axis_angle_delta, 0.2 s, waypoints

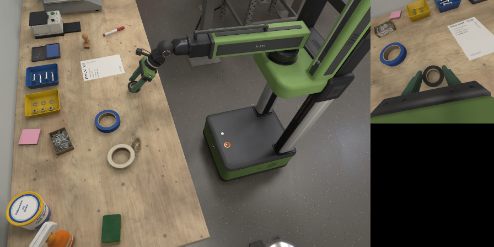R 796 -49 60, 62 -4 -79, -7 -100 0, 60. Camera 854 856 1058, -20 -52 -83, -96 28 6

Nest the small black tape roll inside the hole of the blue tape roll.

position: 0.0 0.0 1.1; gripper: 5.5
